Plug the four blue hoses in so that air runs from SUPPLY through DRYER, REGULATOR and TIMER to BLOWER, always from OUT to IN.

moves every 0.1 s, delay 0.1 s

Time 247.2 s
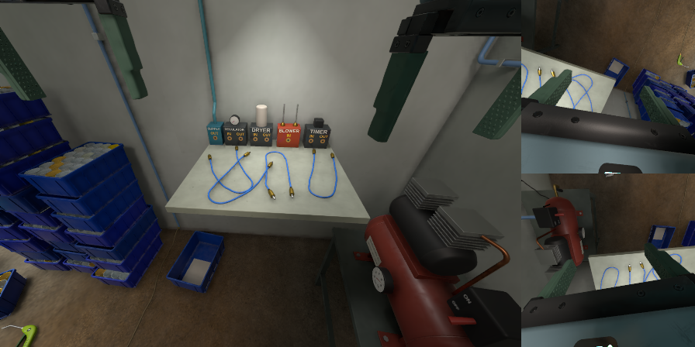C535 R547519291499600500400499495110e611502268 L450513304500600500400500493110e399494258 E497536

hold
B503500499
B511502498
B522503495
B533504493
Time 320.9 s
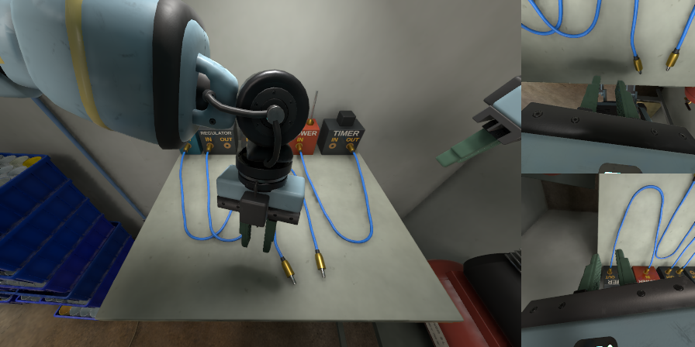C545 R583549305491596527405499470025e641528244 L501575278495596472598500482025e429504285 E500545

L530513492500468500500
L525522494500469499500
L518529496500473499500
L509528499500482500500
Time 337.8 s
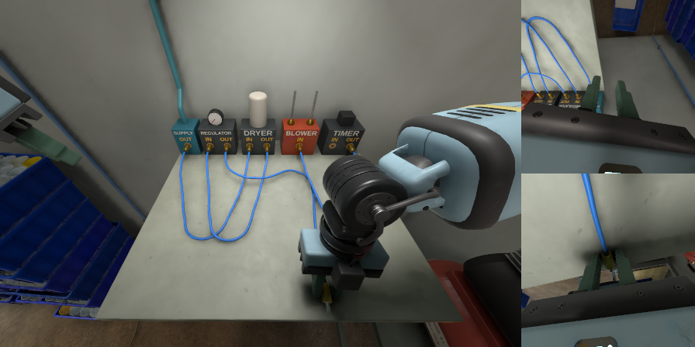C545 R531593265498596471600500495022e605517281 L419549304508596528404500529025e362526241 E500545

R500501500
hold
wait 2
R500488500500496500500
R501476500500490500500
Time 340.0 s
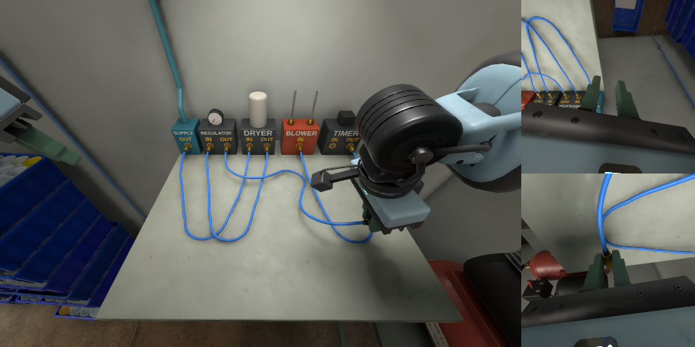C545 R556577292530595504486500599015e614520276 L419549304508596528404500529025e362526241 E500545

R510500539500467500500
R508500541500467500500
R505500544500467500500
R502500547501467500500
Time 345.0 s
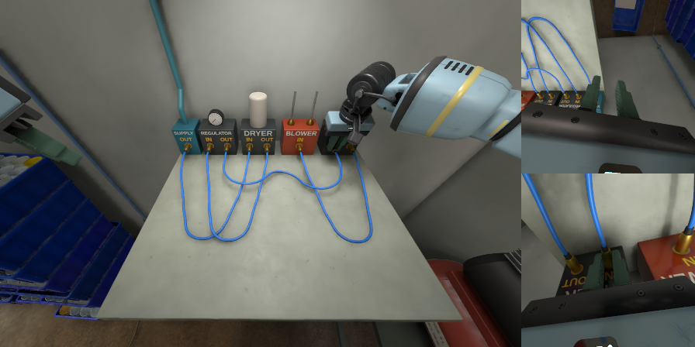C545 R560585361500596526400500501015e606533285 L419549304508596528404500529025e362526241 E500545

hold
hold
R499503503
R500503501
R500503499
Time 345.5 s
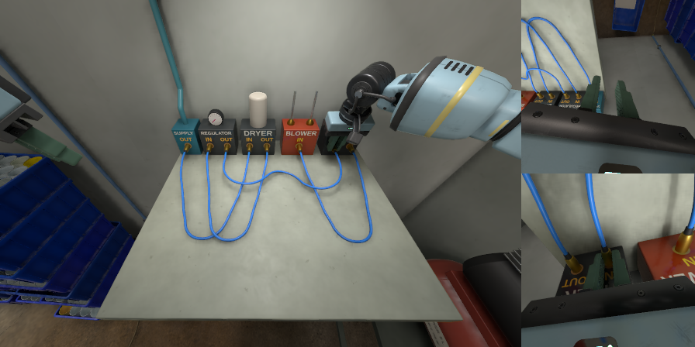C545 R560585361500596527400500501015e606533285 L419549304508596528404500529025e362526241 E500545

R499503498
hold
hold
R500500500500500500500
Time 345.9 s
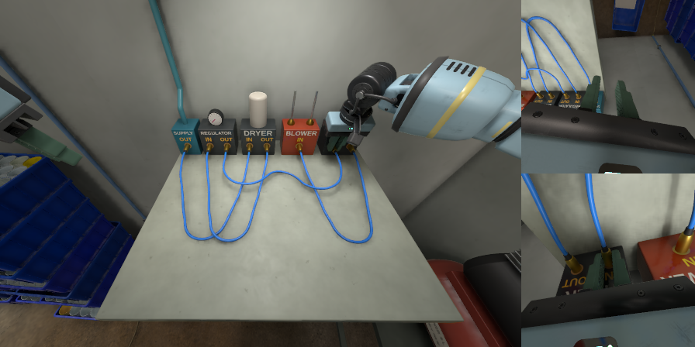C545 R560585361500596528400500500015e607533284 L419549304508596528404500529025e362526241 E500545

hold
hold
hold
R500500500500500500510
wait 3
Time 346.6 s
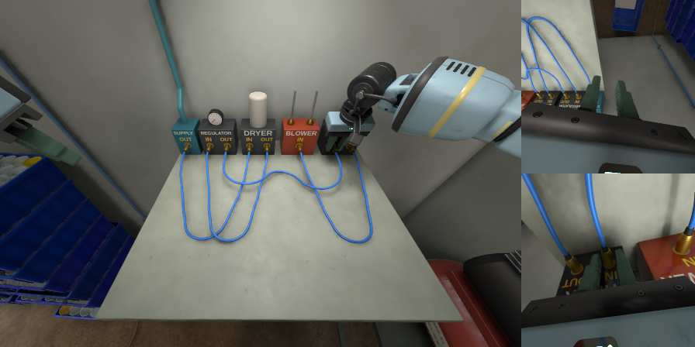C545 R560585361500596528400500500025e607533284 L419549304508596528404500529025e362526241 E500545

R500496497499500500500
R500486491499499500500
R501474484499497500500
R505465475500495500500
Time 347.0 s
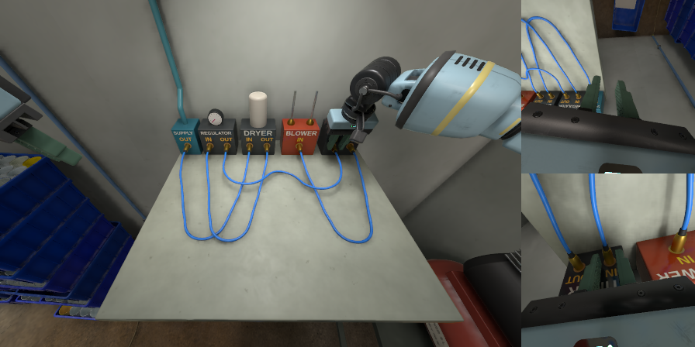C545 R560583359500596527400500500025e608532283 L419549304508596528404500529025e362526241 E500545

R510462467500494500500
R517468460500494500500
R521474455500493500500
R523478453500492501500
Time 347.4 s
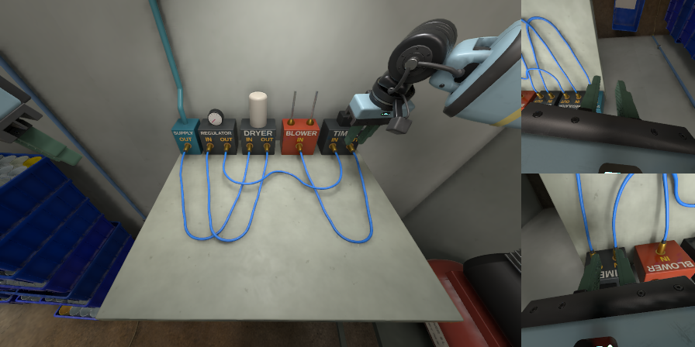C545 R564568346498596528400500492025e618526275 L419549304508596528404500529025e362526241 E500545

R523478453500492501500e532497463
R523478452500492500500e528497463
R522479453500492500500e526498461
R522479453499492500500e523501462
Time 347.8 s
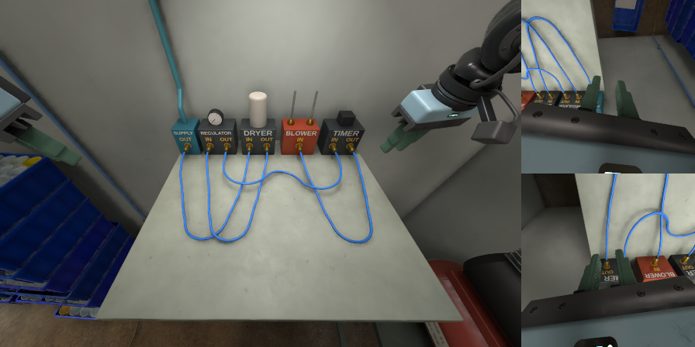C545 R574558326494596528402500480025e632525260 L419549304508596528404500529025e362526241 E500545

R520481458499493500500
R516485468499495500500
R510491479499497500500
R504496490
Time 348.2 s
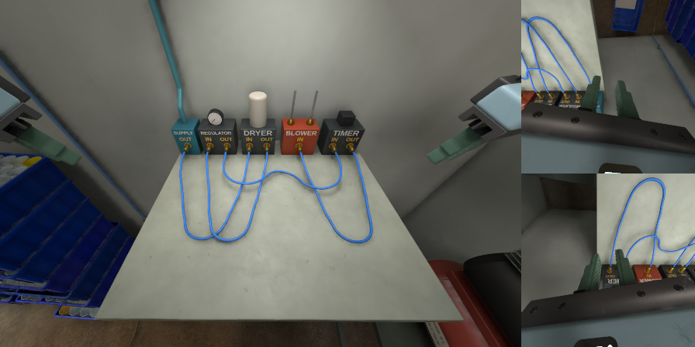C545 R582550307491596527404500470025e640526245 L419549304508596528404500529025e362526241 E500545

R501499498500499500500
hold
hold
hold
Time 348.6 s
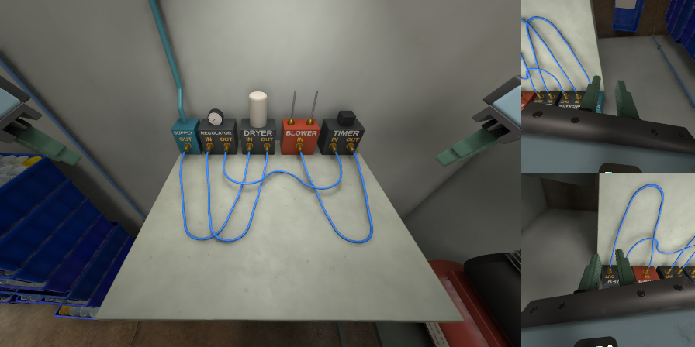C545 R583549306491596527405499469025e641527243 L419549304508596528404500529025e362526241 E500545

hold
hold
hold
hold
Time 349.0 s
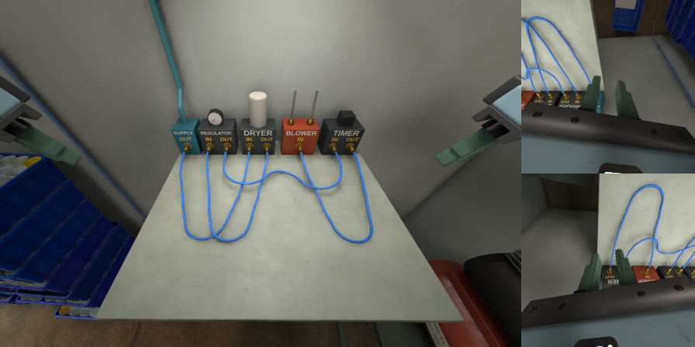C545 R583549306491596527405499469025e641527243 L419549304508596528404500529025e362526241 E500545

hold
hold
hold
hold
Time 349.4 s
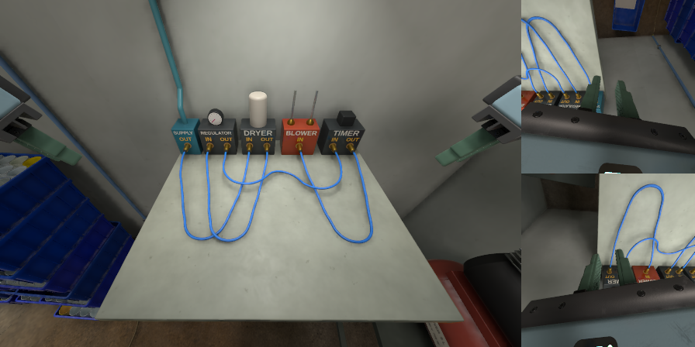C545 R583549306491596527405499469025e641527243 L419549304508596528404500529025e362526241 E500545

done
